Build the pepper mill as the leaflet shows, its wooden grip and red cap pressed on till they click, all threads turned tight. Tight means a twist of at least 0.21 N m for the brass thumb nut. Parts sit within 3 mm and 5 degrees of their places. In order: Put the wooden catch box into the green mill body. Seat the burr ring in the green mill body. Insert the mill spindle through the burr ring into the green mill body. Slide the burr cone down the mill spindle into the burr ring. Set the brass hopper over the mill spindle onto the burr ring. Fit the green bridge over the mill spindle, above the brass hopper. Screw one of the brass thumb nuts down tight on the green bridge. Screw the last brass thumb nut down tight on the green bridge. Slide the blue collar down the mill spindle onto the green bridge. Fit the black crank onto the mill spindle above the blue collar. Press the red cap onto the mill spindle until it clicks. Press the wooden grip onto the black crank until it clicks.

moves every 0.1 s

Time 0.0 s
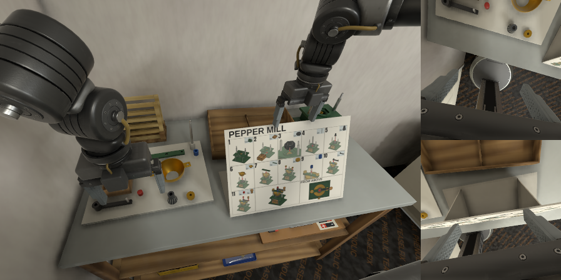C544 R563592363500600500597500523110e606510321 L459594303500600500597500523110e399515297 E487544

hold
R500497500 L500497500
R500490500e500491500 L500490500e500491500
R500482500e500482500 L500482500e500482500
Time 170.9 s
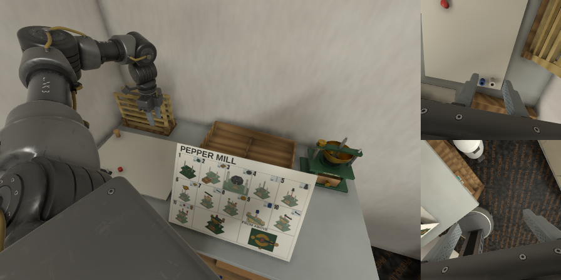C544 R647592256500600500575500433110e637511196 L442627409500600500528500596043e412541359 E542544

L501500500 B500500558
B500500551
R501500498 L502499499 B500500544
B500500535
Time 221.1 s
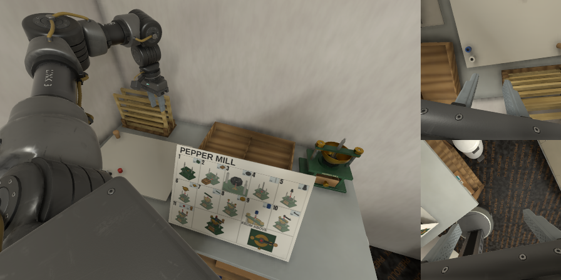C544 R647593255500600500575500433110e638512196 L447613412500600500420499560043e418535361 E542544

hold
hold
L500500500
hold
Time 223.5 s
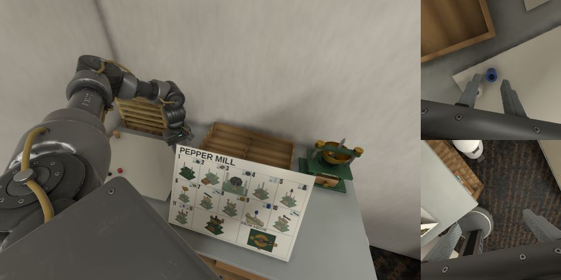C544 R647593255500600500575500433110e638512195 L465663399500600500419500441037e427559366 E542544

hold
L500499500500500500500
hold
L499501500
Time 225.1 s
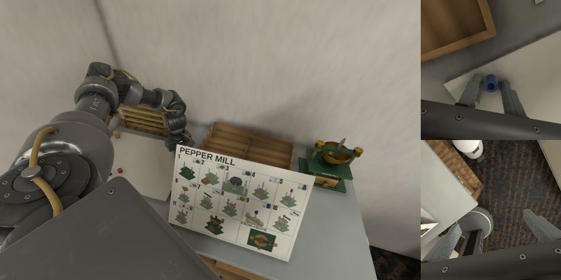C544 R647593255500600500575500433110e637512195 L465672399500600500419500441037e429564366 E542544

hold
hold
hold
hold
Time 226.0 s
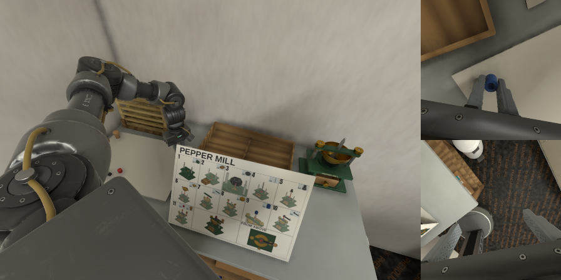C544 R647593255500600500575500433110e638512195 L465662399500600500419500441021e426560366 E542544

L502448511
L503447516499498500500
L504449519
L505449521500498501500
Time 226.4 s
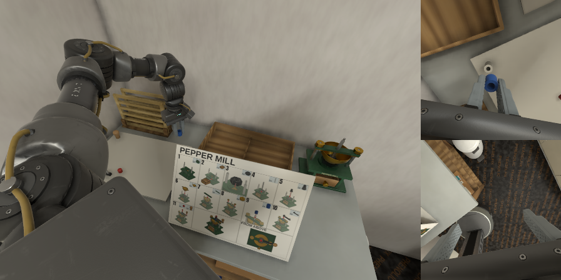C544 R647593255500600500575500433110e638512195 L466639407500600500420500439021e426549366 E542544

L505449520500497501500
L504448520e519470502
L504452518500498500500e520469501
L504461515e518474500
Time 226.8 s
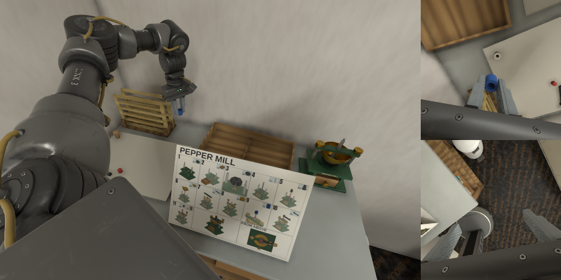C544 R647593255500600500575500433110e638512196 L468617415501600500423500437021e433538367 E542544

L502474510500499501500e515481499
L500487506500499501500e508490499
Le503498500
hold
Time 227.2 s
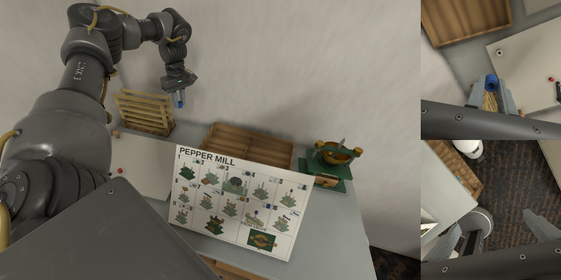C544 R647593255500600500575500433110e638512195 L468612417499600500423499436021e437533366 E542544

hold
hold
B500500494
B500500484
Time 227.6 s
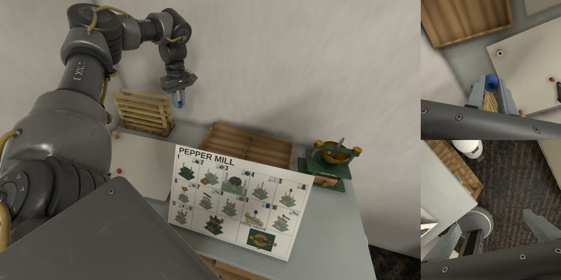C544 R647593255500600500575500433110e638512195 L468613417500600500423499436021e437533366 E542544

B500500472
R501500498 L503499499 B500500461
B500500451
R502501498 B500500444
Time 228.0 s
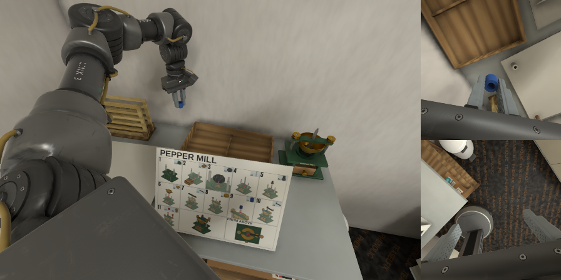C544 R647593255500600500575500433110e638512198 L469613417500600499423499436021e434533365 E542544

R501501498 L501499499 B500500436
B500500431
L501500500 B500500426
R500499499 B500500423
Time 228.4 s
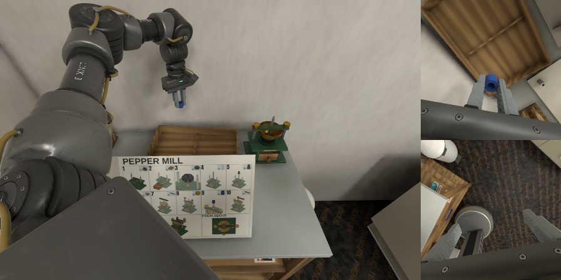C544 R647593254500600500575500433110e638512199 L469613417500600499423499436021e433533365 E542544

B500500422
B500500422
B500500425
B500500430
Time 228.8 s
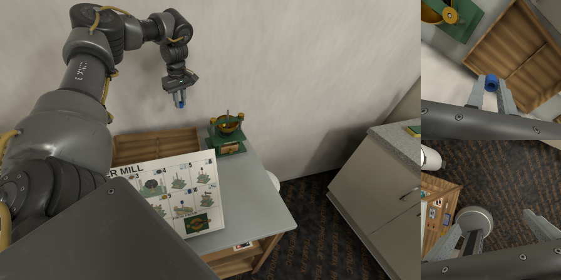C544 R647593254500600500575500433110e638512199 L469613417499600499423499436021e434533365 E542544

B500500435
B500500441
L499499500 B500500451
R500500501 B500500461
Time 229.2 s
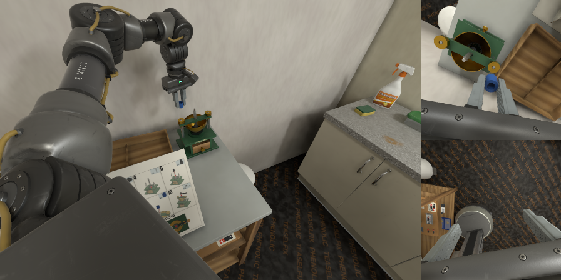C544 R647593254500600500575500433110e638512197 L469612417499600500423499436021e435533366 E542544

L498500500 B500500471
R498499501 L497501500 B500500481
R498499501
R498499502 L498500500
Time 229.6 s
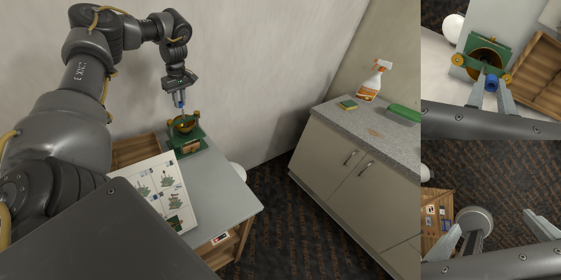C544 R647593255500600500575500433110e637512195 L468612417499600500423499436021e437533367 E542544

hold
R500500500
L500500500
hold
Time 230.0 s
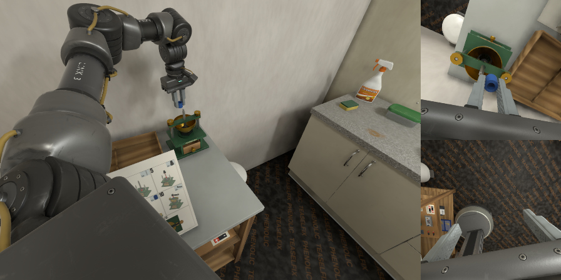C544 R647593255500600500575500433110e638512195 L468613417500600500423499436021e437533366 E542544

hold
hold
hold
L503502508500498500500
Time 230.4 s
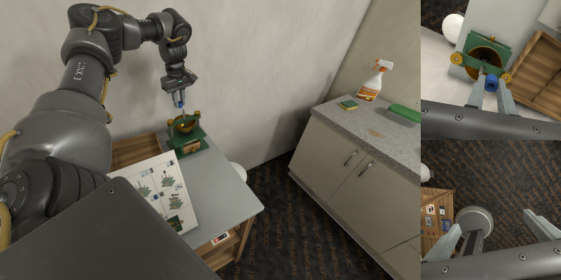C544 R647593255500600500575500433110e638512195 L468613417500600500424499436021e437533366 E542544

L506504514501497500500
L506509513501498500500
L503512507500499500500
L501508503
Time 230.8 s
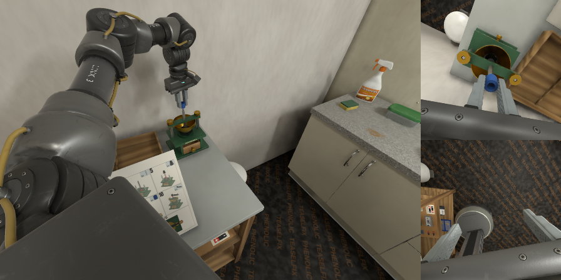C544 R647593255500600500575500433110e637512195 L470617422499600500425499433021e443535368 E542544

hold
hold
hold
hold
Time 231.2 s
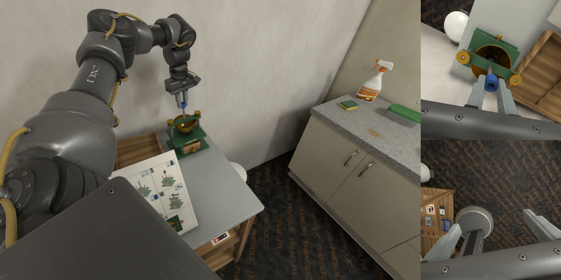C544 R647593255500600500575500433110e638512196 L470617422500600500425500433021e444536368 E542544

hold
L500502500
L500505500
L500506500
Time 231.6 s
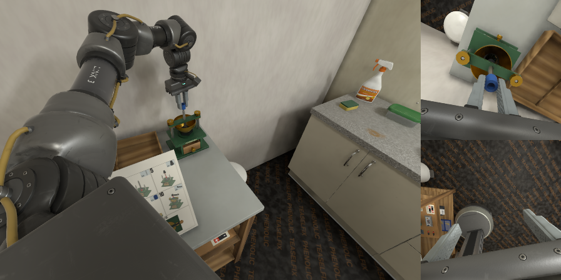C544 R647593255500600500575500433110e638512195 L470618422500600500425500433021e444536368 E542544

L500506500
L500506500
L500507500
L500507500
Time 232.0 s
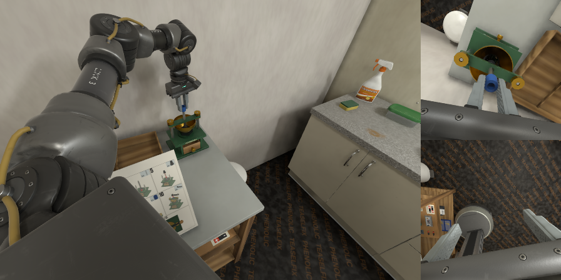C544 R647593255500600500575500433110e638512195 L470621422500600500425500433021e444538369 E542544

L500507500
L500505500
hold
hold
hold
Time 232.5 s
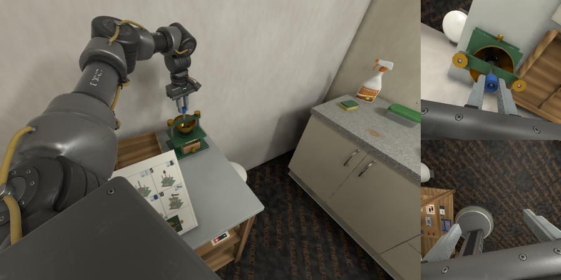C544 R647593255500600500575500433110e638512195 L470623422500600500425500433021e444539369 E542544

L500513500
L500526500
L500525500
L500516500501500500515
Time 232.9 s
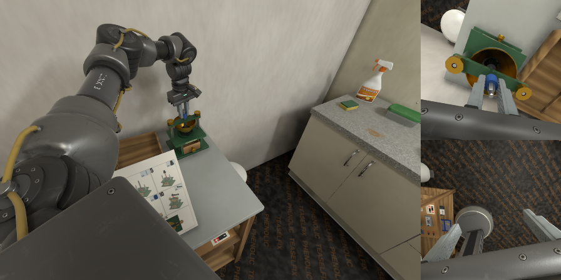C544 R647593255500600500575500433110e638512195 L470631422499600500425499433021e444544369 E542544

L500508499
L500502499
hold
hold
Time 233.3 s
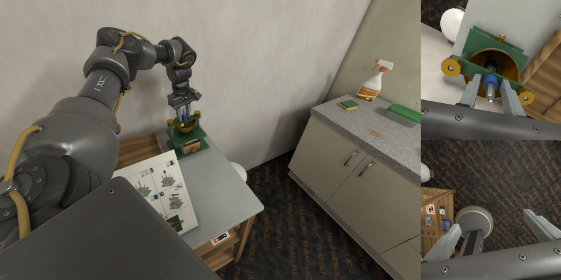C544 R647593255500600500575500433110e638512196 L470633422499600501425500433036e444545370 E542544

hold
L500485500
L500470499
L501459497
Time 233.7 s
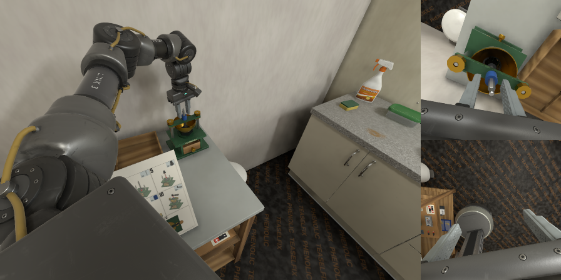C544 R647593255500600500575500433110e638512195 L470627422500600501425500433036e443541369 E542544

L500459492
L501476477499499500500e478483493
L502497464499498500500
L501507464
